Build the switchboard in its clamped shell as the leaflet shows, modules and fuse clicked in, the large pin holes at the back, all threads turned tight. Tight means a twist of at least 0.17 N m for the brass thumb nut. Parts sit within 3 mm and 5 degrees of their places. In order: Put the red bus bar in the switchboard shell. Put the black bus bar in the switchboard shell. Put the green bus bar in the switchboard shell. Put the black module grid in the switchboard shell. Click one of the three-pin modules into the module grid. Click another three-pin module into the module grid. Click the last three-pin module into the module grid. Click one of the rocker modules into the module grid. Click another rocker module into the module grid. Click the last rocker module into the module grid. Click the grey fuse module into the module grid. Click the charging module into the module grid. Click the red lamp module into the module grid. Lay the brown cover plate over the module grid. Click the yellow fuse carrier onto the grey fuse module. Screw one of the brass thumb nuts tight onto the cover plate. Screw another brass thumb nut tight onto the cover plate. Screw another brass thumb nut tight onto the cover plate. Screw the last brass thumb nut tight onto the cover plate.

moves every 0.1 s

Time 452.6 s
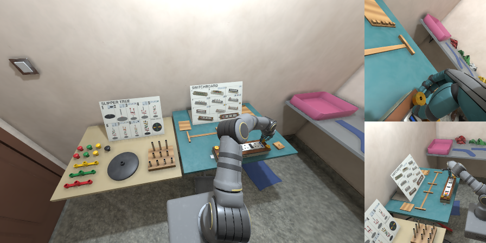C544 R629661367498600499591503542025t513520604i521558606m505558605e546584316 E490544

R499498501501430499500
R500496502502429499500t496497500m500501500
R502496502502429499500t494495500e559516466
R502496502503429500500
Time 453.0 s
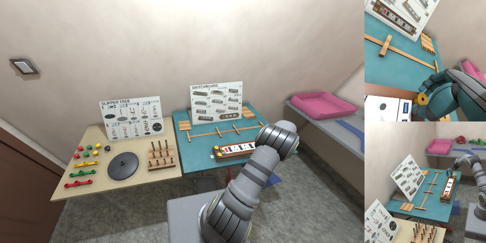C544 R628661368500600497531503595027t513520604i521559606m505559605e569578299 E490544

R501497501503431501500t499501500i499496499m500498500
R501499499502444502500t501504500i499494499m500495500
R501501497501459502500i499494500
R500501498500477501500t501499500m500495500
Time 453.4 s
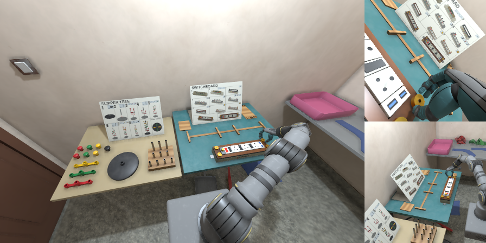C544 R628660368501600499463501593022t512521604i520554605m505556605e581594299 E490544

R500501499i500496500m500495500
R500501499500503500500i500501500m500498500
R500501499500515500500t501506499i500497499m500498499
R500500499500534500500t501513498i499494498m500496498
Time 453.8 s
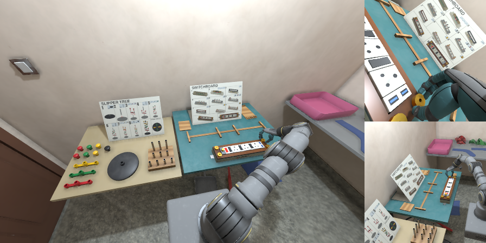C544 R628661368500600499460501592022t512520604i520554605m505553605e582595299 E490544

R500499500500551500500t502517496i499491498m500494497
R499499499500563500500m500494497
R499500499499568499500t503515496i498491498m500493498
R499501499499570499500t503515496i498491497
